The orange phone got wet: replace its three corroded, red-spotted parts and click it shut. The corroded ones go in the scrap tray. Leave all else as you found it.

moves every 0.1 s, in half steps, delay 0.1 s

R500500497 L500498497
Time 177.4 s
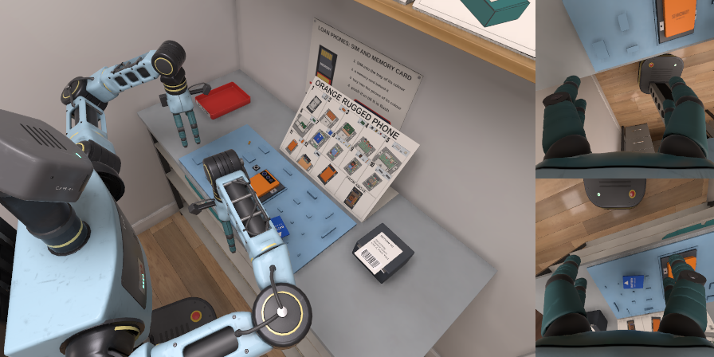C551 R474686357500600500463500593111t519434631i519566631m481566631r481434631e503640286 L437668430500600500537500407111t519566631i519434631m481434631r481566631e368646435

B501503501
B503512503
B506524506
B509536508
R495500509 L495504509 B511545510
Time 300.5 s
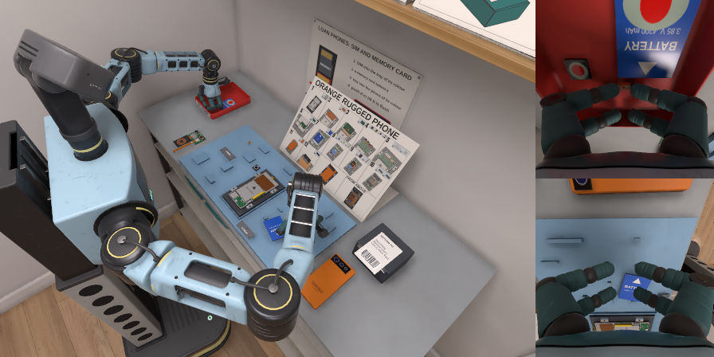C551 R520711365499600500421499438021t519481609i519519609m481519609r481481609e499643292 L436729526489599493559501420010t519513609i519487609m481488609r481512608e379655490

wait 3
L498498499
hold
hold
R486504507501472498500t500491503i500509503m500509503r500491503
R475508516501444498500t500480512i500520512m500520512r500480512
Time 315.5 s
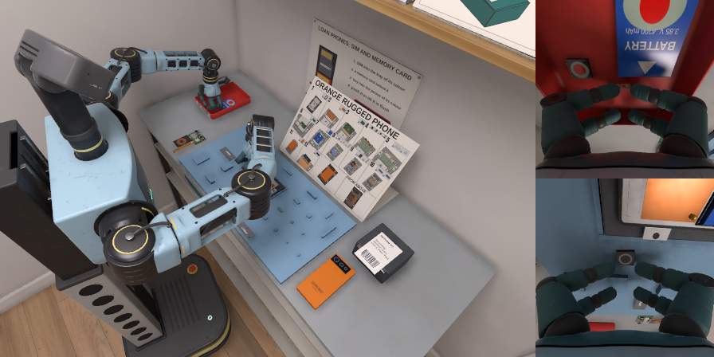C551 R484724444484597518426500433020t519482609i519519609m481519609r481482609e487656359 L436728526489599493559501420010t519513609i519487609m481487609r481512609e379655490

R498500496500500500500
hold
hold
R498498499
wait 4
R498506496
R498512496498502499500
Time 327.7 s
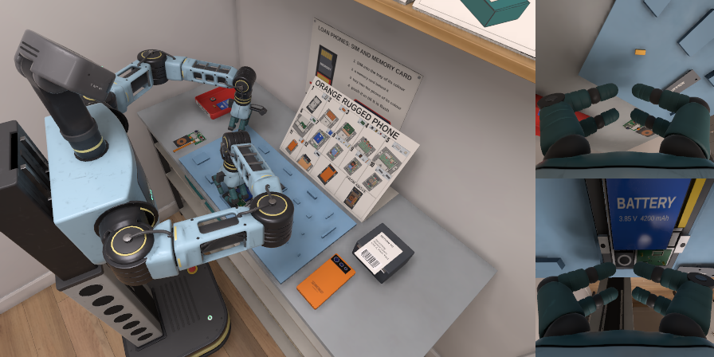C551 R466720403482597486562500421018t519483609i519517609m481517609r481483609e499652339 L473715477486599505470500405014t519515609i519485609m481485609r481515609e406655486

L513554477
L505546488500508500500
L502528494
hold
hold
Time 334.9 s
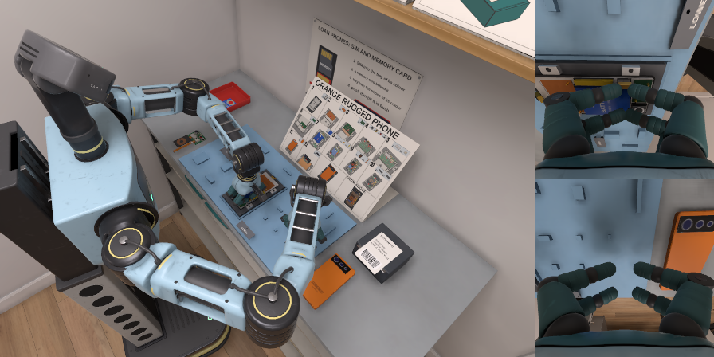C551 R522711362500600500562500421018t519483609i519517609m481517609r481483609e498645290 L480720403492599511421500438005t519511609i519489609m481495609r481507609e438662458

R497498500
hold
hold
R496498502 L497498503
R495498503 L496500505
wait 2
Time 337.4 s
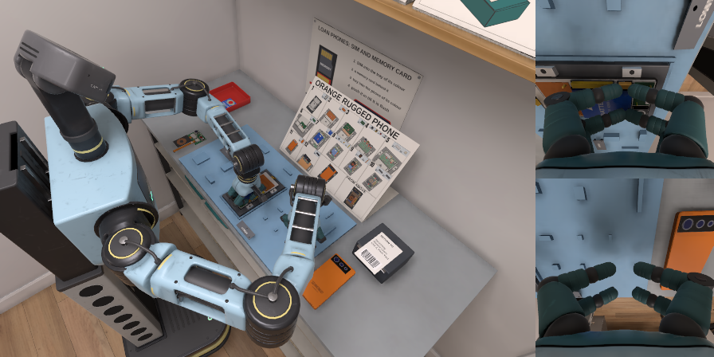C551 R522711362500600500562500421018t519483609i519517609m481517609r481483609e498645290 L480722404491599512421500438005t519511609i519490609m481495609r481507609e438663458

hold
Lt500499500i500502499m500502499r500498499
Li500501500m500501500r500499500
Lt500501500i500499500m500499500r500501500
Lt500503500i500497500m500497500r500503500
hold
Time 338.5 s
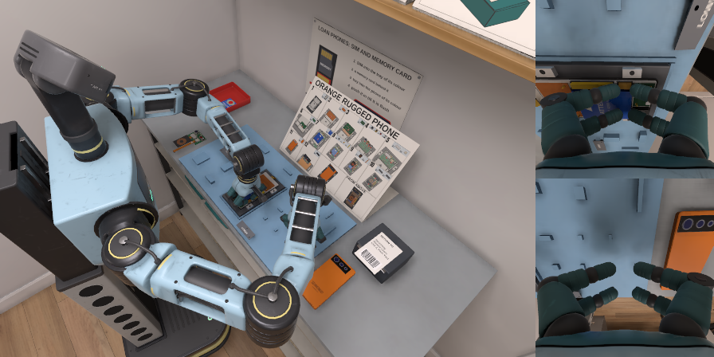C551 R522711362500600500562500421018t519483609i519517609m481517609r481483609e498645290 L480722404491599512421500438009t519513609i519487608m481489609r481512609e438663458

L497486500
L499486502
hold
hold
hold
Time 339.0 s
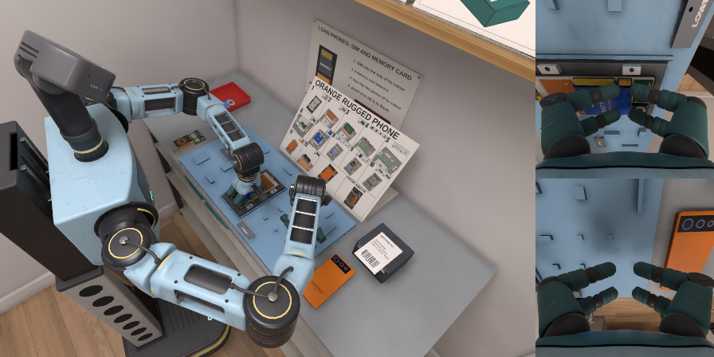C551 R522711362500600500562500421018t519483609i519517609m481517609r481483609e498645290 L480720404491599511421500438010t519513609i519487608m481487609r481513609e438662458

hold
hold
L497500500
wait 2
L493480508498494499500t500512501i500488501m500488501r500512501
L487464515498486499500t500523510i500476511m500476510r500524510
L474458538500478497500i500478510
L461468559500470497500t500514507
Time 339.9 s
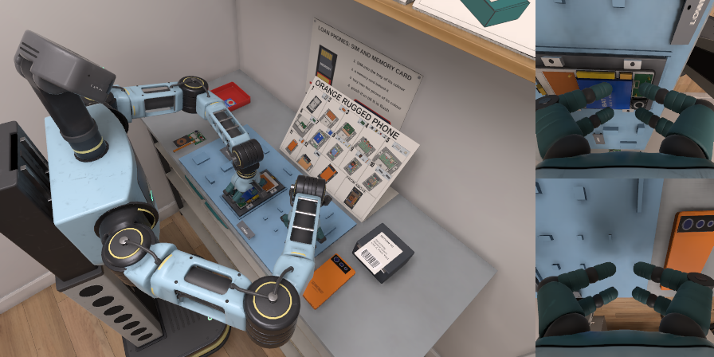C551 R522711362500600500562500421018t519483609i519517609m481517609r481483609e498645290 L479717405491599511424500435038t519528615i519474614m481474614r481526614e438661460

L446480586500456497500
L432490605498444496500m500498501
L422496618500436494500
L418500623500432494500
L419500626500430494500
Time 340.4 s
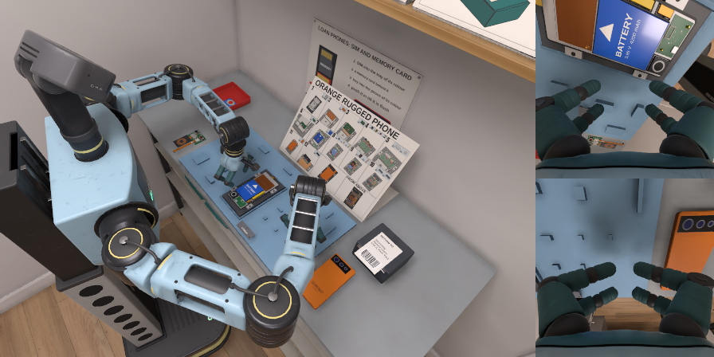C551 R522711362500600500562500421018t519483609i519517609m481517609r481483609e498645290 L467714425492599507453502412057t519537619i519464619m481463619r481537619e419659478

L419500626500430494500
L417500627501430496500
L417498624501430496500
L417500624501430496500
L417500624500430494500
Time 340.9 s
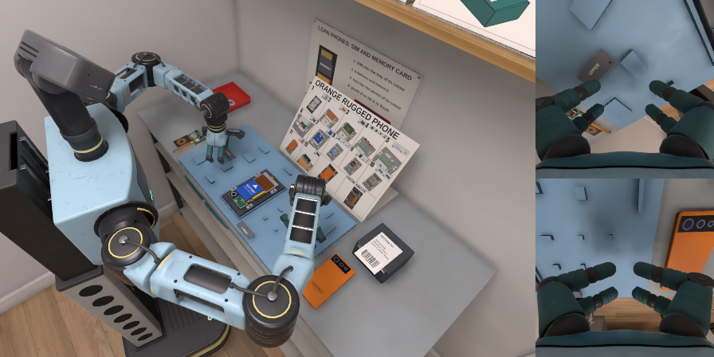C551 R522711362500600500562500421018t519483609i519517609m481517609r481483609e498645290 L452714450495600503498503400057t519537619i519464619m481463619r481537619e390656490

L419500626500430494500
L417498624500430494500
L421498620501434496500
L426500611501438496500
L437510596501450496500
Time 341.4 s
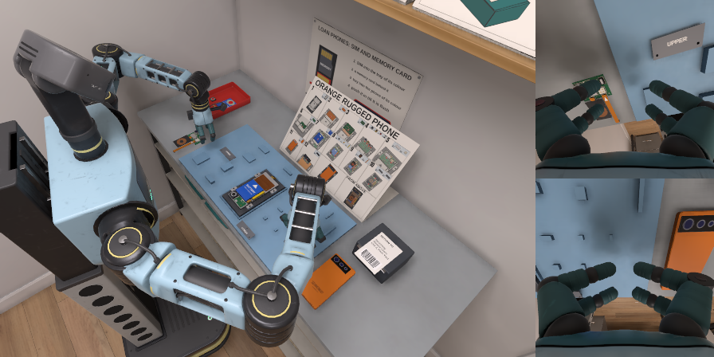C551 R522711363500600500562500421018t519483609i519517609m481517609r481483609e498645291 L437714474498600500543501410057t519537619i519463619m481463619r481537619e363649488

L448524577501460496500
L464544553501472498500
L478556531501480498500
L487556515501486498500
L495546506
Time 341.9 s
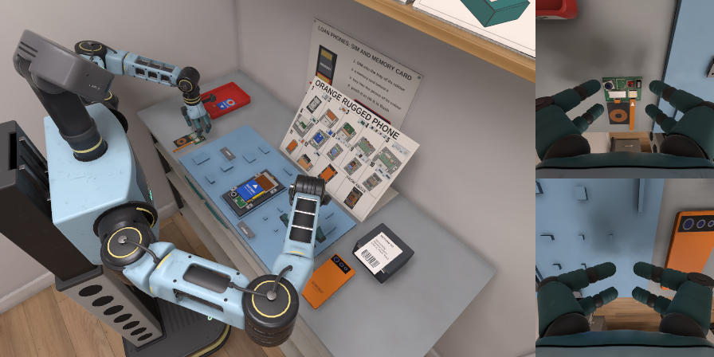C551 R522711363500600500562500421018t519483609i519517609m481517609r481483609e498645291 L430722485500600499561500420057t519537619i519463619m481463619r481537619e356647486

L497530500
hold
hold
hold
hold
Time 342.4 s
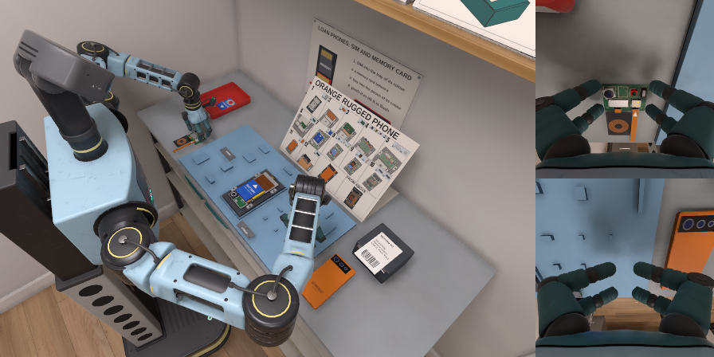C551 R522711363500600500562500421018t519483609i519517609m481517609r481483609e498645291 L430726485500600500562500421057t519537619i519463619m481463619r481537619e357648486

hold
hold
hold
L500498497
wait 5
L498510499
L498518499
L498522499
L498520499
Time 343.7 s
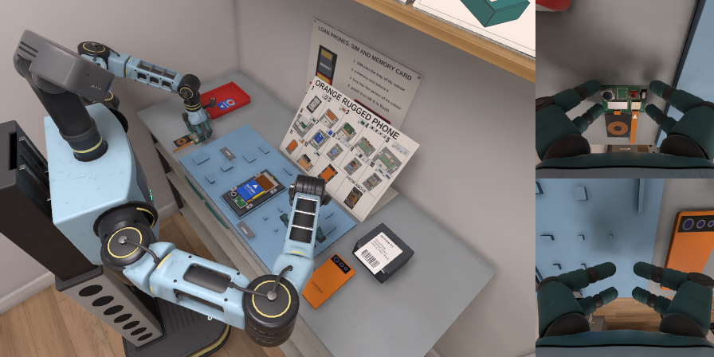C551 R522711363500600500562500421018t519483609i519517609m481517609r481483609e498645291 L430728485500600500562500421057t519537619i519463619m481463619r481537619e357648486

L498514499
hold
hold
hold
Lt500492494i500508494m500508494r500492494
hold
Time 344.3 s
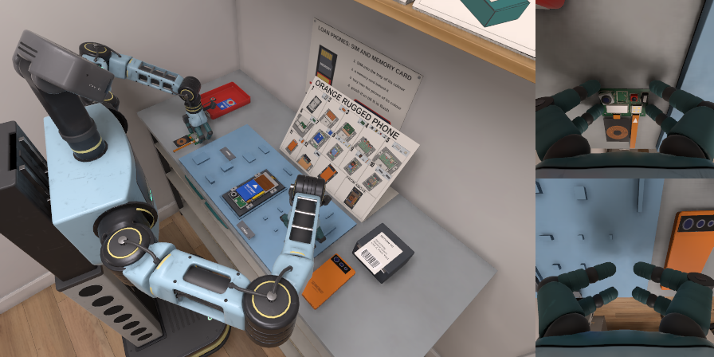C551 R522711362500600500562500421018t519483609i519517609m481517609r481483609e498645291 L430729485500600500562500421054t519535618i519464618m481464618r481536618e358648487

Lt500493495
Lt500501502i500501501m500503500r500497500
Lt500500502i500502502m500506499r500494499
Lt500499501i500504501m500508498r500491498
Lt500497500
Lt500498500
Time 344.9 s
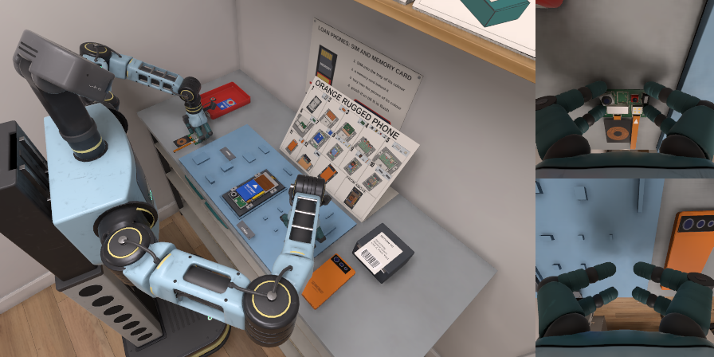C551 R522711363500600500562500421018t519483609i519517609m481517609r481483609e498645291 L430729485500600500562500421039t519529615i519473615m481467616r481533616e358649487

hold
Li500501500
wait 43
L498498499
L498496499
L498494499
L498490499
L498486499
L498484499
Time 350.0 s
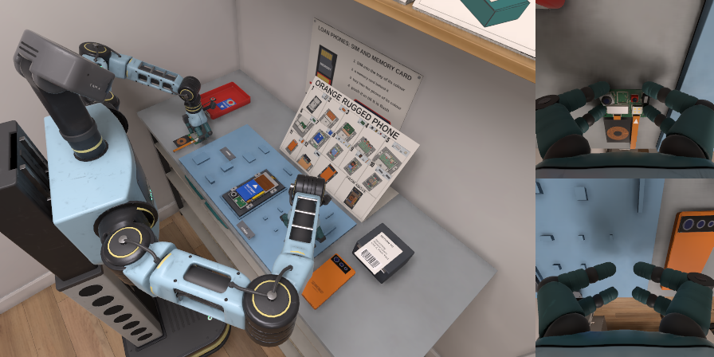C551 R522711363500600500562500421018t519483609i519517609m481517609r481483609e498645291 L430728485500600500562500421036t519528615i519475615m481467617r481533617e357648486

L498480499
L498478499
hold
hold
hold
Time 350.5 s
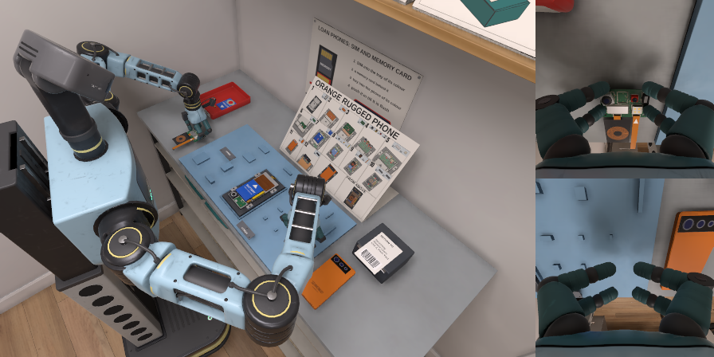C551 R522711363500600500562500421018t519483609i519517609m481517609r481483609e498645291 L430725485500600500562500421036t519528615i519475615m481467617r481533617e356647486

hold
hold
L501472496
L507448492
L519438482
L535444467
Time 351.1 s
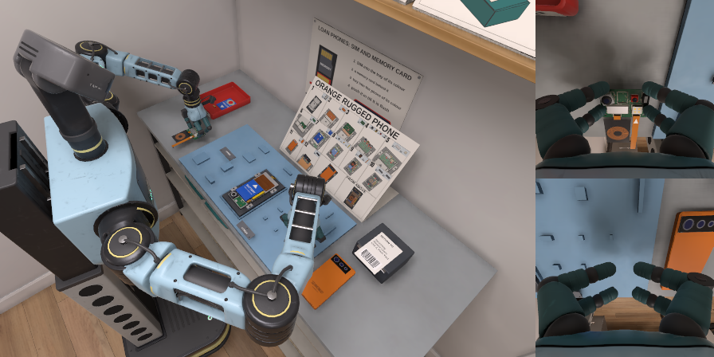C551 R522711363500600500562500421018t519483609i519517609m481517609r481483609e498645291 L431719484501600500562500421036t519528615i519475615m481467617r481533617e356647486

L560462444
L583478424
L599490409e618536527
L609496401
L611498398
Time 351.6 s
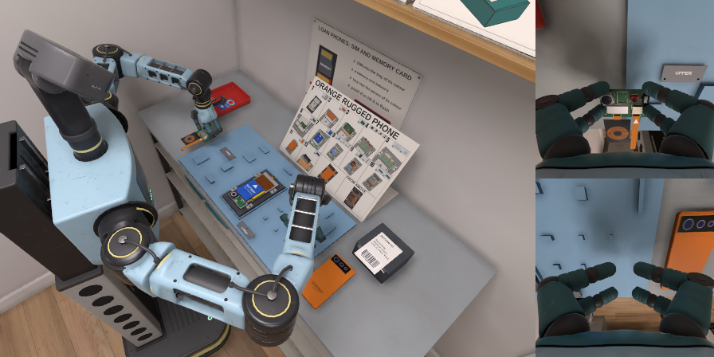C551 R522711363500600500562500421018t519483609i519517609m481517609r481483609e498645291 L446715470500600500562500421036t519528615i519475615m481467617r481533617e373652490

L611498395
L611498395
L611498395
L611500395500500500500
L611500395
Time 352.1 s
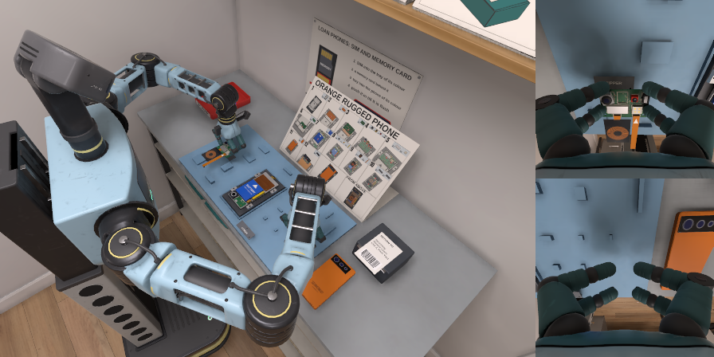C551 R522711363500600500562500421018t519483609i519517609m481517609r481483609e498645291 L468715450499600500562501421036t519528615i519475615m481467617r481533617e401659487

L613500397
L613498397
L606498401
L598500407
L582506423
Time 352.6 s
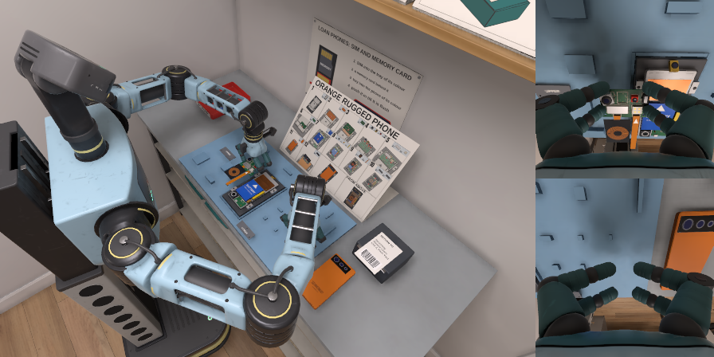C551 R522711362500600500562500421018t519483609i519517609m481517609r481483609e498645290 L490715430498600500562501421036t519528615i519475615m481467617r481533617e426661472

L564512439
L543522460
L524526479
L511524491
hold
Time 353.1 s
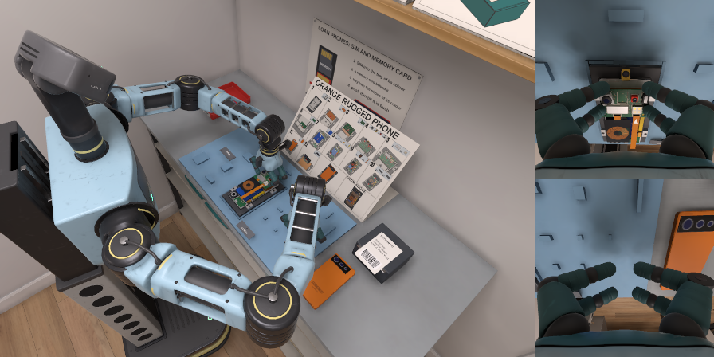C551 R522711362500600500562500421018t519483609i519517609m481517609r481483609e498645290 L499719422499600500562501421036t519528615i519475615m481467617r481533617e435662463

hold
hold
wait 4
L496498502
hold
hold
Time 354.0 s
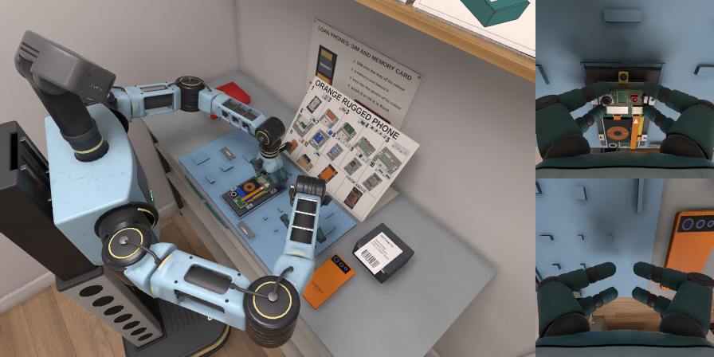C551 R522711362500600500562500421018t519483609i519517609m481517609r481483609e498645290 L499720422499600500562500421036t519528615i519475615m481467617r481533617e435663463

hold
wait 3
L497502503
L499506504
L498510506500498500500
L498510506
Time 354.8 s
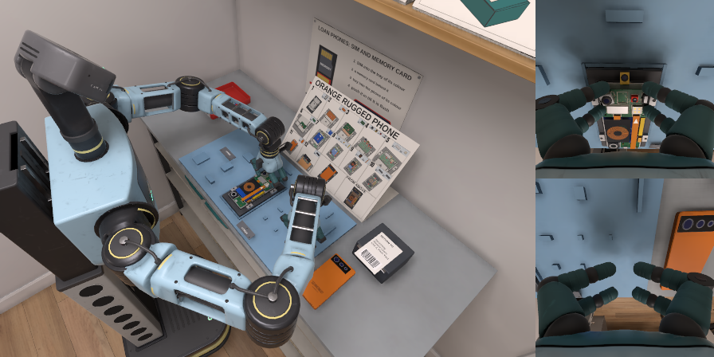C551 R522711362500600500562500421018t519483609i519517609m481517609r481483609e498645290 L499720422499600500562500422036t519528615i519475615m481467617r481533617e434663463

hold
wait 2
Lr500492498
Lt500502501i500497501m500506499r500494499
Lt500506503i500492503m500501501r500499501
Lt500509503i500489504m500497502r500503502
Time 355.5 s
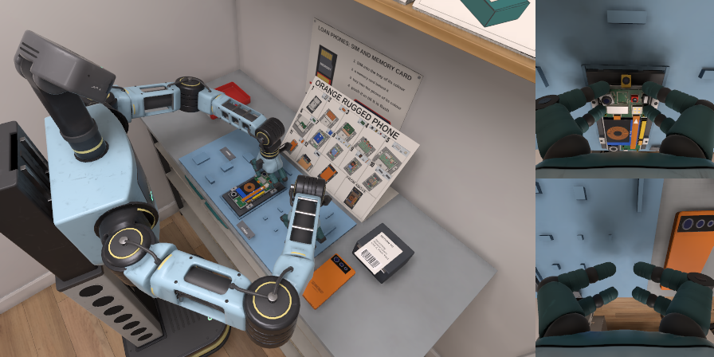C551 R522711362500600500562500421018t519483609i519517609m481517609r481483609e498645290 L499721423499600500563500422038t519528616i519474615m481467617r481533617e434663464

Lr500504502
Lt500504501m500496502r500504502
Lm500496502r500504502
Lm500496502r500505503
Lr500505502
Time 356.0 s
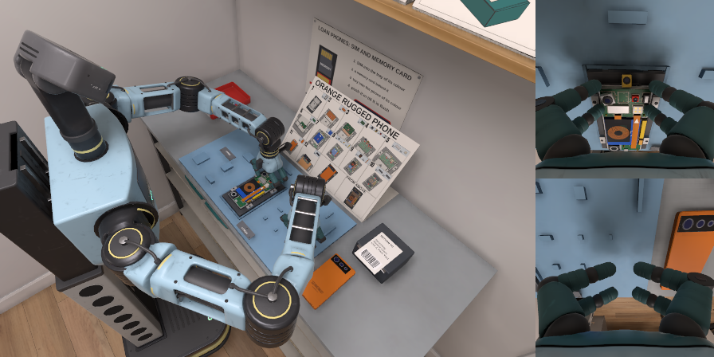C551 R522711362500600500562500421018t519483609i519517609m481517609r481483609e498645290 L499721423499600500563500422056t519536618i519464619m481464619r481534618e434663464

Lm500499500r500505502
Lm500501499
hold
Lr500505501
Lr500506501
hold
Lt500502502i500497502m500499502r500508503
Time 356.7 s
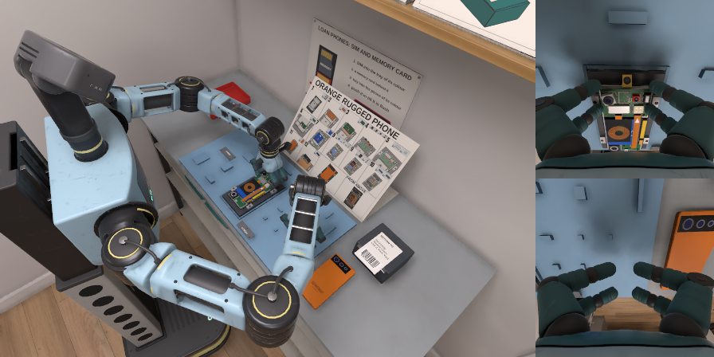C551 R522711362500600500562500421018t519483609i519517609m481517609r481483609e498645290 L499721423499600500562500422056t519537619i519464619m481463619r481536619e434663464

L498500499r500508504
L498498499i500498502m500499502
Lr500503502
Lt500500501r500501502
Lr500499500
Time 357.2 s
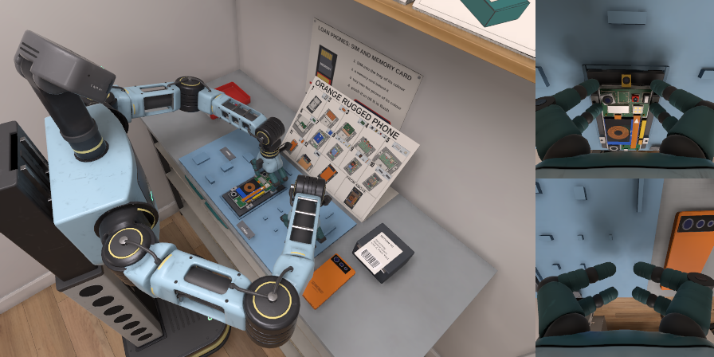C551 R522711362500600500562500421018t519483609i519517609m481517609r481483609e498645290 L499721423499600500563500422061t519539621i519461621m481461621r481543623e434663464

Lr500498500
Lr500497499
Lr500497499
Lr500496499
hold
L497498500r500497499
L497496500
L497492500
L499490502r500498499
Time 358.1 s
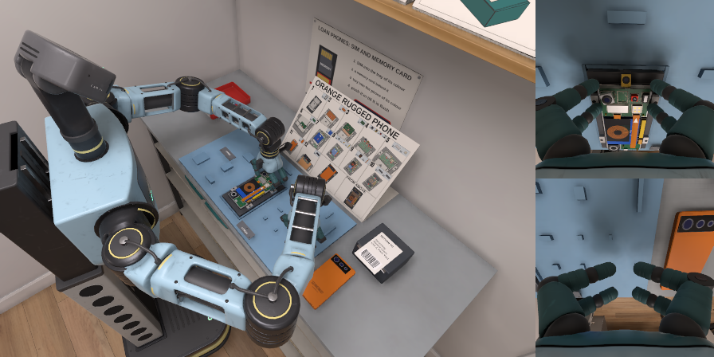C551 R522711362500600500562500421018t519483609i519517609m481517609r481483609e498645290 L499721423499600500563501422061t519539621i519461621m481461621r481539621e434663464

L499488502r500499500
hold
L497494500
hold
hold
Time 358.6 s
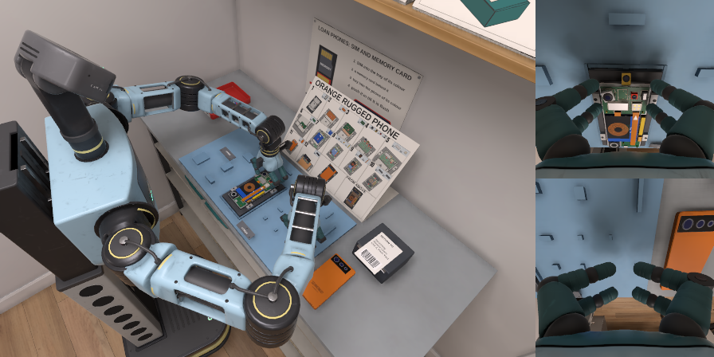C551 R522711362500600500562500421018t519483609i519517609m481517609r481483609e498645290 L499719423499600500563501422061t519539621i519461621m481461621r481538621e434663464

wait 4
L488496495497500503500t500493494i500508494m500507494r500493494
L478492486495500506500
L465492477491502511500t500493494i500507494m500507494r500494494
L456494472488502514500t500495495i500505495m500506495r500495495
L459502474488502514500t500495496i500504496m500505496r500495496
L468510479t500496496i500504496m500504496r500496496
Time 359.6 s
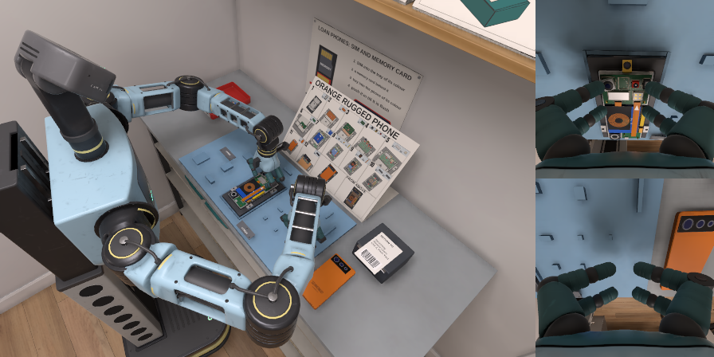C551 R522711362500600500562500421018t519483609i519517609m481517609r481483609e498645290 L494718419494600496562500422042t519529613i519470614m481470614r481530614e433663465

L481510488495500506500m500503497r500497497
Lt500497497i500502497m500502497r500498497
Lt500497498i500503498m500503498r500497498
Lt500496499i500503499m500503499r500497499
Lt500495500i500504499m500504499r500496499
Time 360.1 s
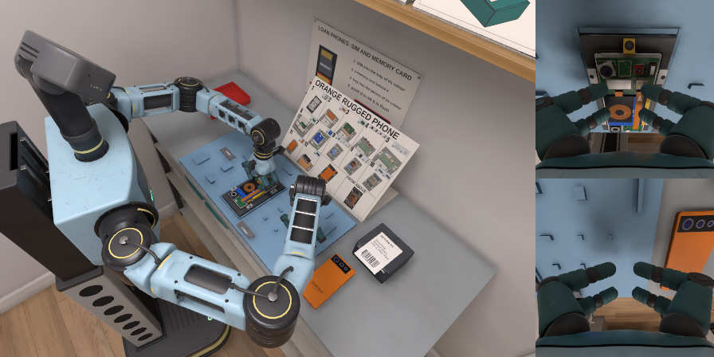C551 R522711362500600500562500421018t519483609i519517609m481517609r481483609e498645290 L491720417491599493562500421033t519524609i519475610m481475610r481525610e433665465

Lt500495500i500504499m500504499r500496499
Lt500495500i500506499m500506499r500495499
Lt500495500i500505500m500505500r500495500
Lt500495500i500505500m500505500r500495500
Lt500495500i500505500m500505500r500495500
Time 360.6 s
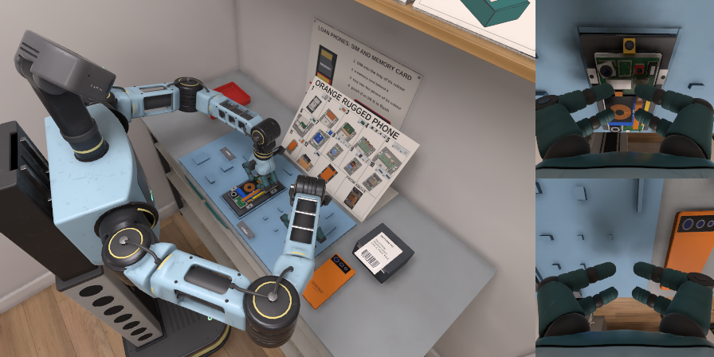C551 R522711362500600500562500421018t519483609i519517609m481517609r481483609e498645290 L491720417490599493562500421019t519517609i519481609m481481609r481519609e433665465

Lt500495500i500505500m500505500r500495500
Lt500495500i500505500m500505500r500495500
Lt500495500i500505500m500505500r500495500
Lt500495500i500505500m500505500r500495500
Lt500495500i500505500m500505500r500495500
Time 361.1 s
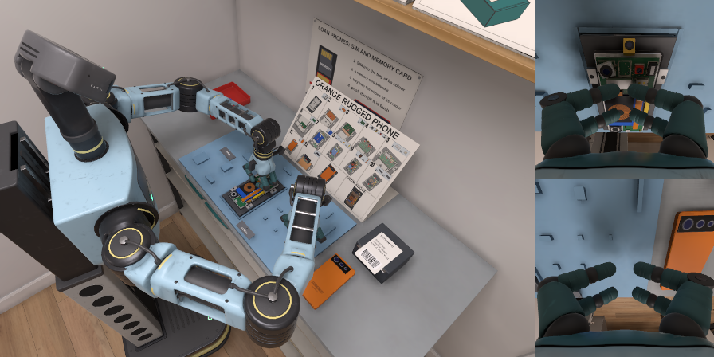C551 R522711362500600500562500421018t519483609i519517609m481517609r481483609e498645290 L491720417490599493562500421004t519509609i519488609m481488609r481512609e433665465

Lt500496500i500505500m500505500r500495500
Li500505500m500505500r500495500
Lt500499500i500503500m500503500r500497500
Lt500498498i500503498m500502498r500498498
L497504500t500497498m500502498r500498498
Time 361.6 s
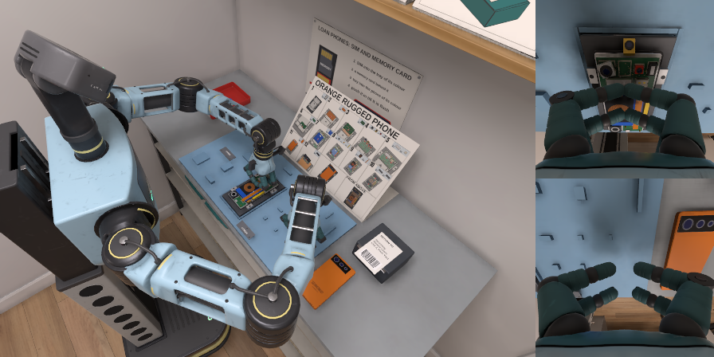C551 R522711362500600500562500421018t519483609i519517609m481517609r481483609e498645290 L491720417490599493562500421000t519505610i519493610m481493609r481507609e433665465

L496514499
L496520499
L496522499
L497522500t500498499
L497526500t500497498i500505497m500504497r500496497
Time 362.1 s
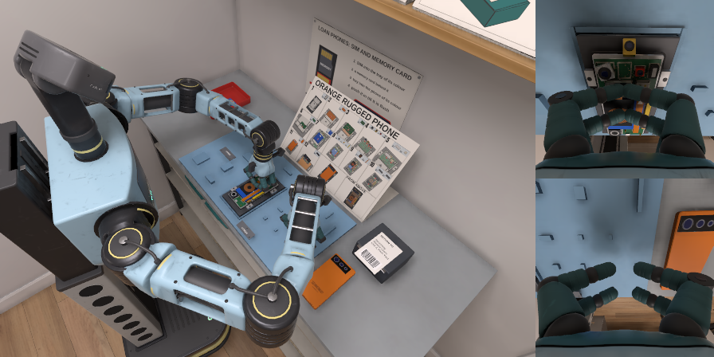C551 R522711362500600500562500421018t519483609i519517609m481517609r481483609e498645290 L491722417491599493562500421000t519504608i519492608m481494609r481507609e433665465

L497526500499500502500t500495497i500508496m500507495r500494495
Lt500496498
Li500507498m500506496r500494496
hold
Lt500496500
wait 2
L496508502
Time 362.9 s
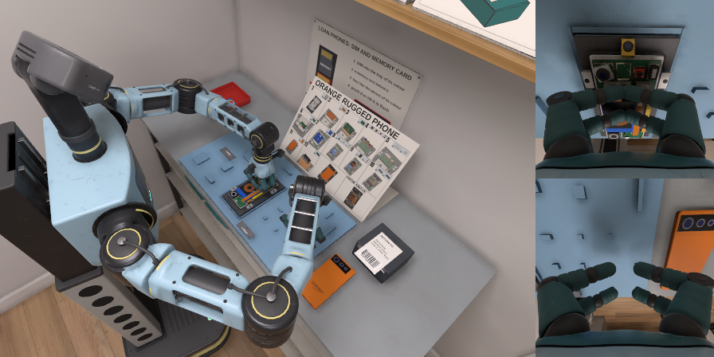C551 R522711362500600500562500421018t519483609i519517609m481517609r481483609e498645291 L491723417492599493562500421000t519503606i519493605m481495608r481506608e433666464

L496496502
L496486502
L496480502
L496480502
hold
hold
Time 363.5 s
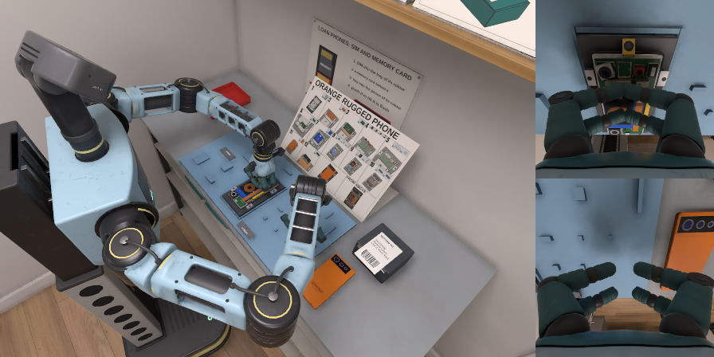C551 R522711362500600500562500421018t519483609i519517609m481517609r481483609e498645290 L491720417491599493562500421000t519504609i519493609m481495608r481506608e433665465

hold
hold
L491494492503500497500
L483488480505500491500
L471488461512500484500t500498499i500503498m500501499r500499499
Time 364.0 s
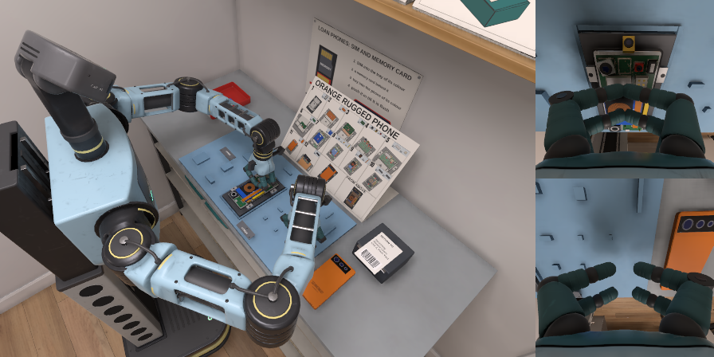C551 R522711362500600500562500421018t519483609i519517609m481517609r481483609e498645290 L490719416491599493562500421000t519504609i519493609m481495608r481506608e433665465

L461490442517500478500t500500499i500502499m500500499r500500499
L456494435520500475500
L458496439518500476500i500502498r500499499
L469504454513500482500
L477510469509500489500t500499499
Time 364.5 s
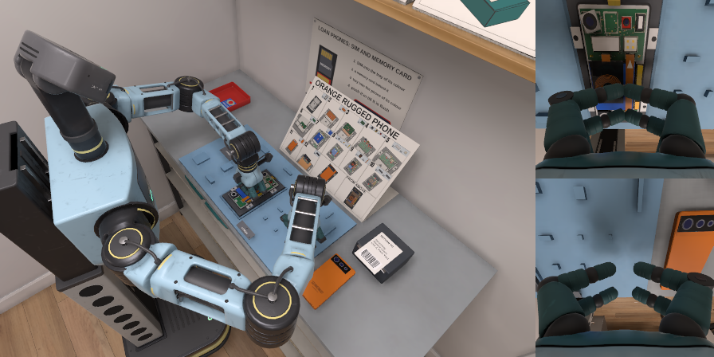C551 R522711362500600500562500421018t519483609i519517609m481517609r481483609e498645290 L484718406506600504562500421000t519505609i519492609m481494608r481507608e433664465

L486512482505500494500i500501499
hold
hold
hold
hold
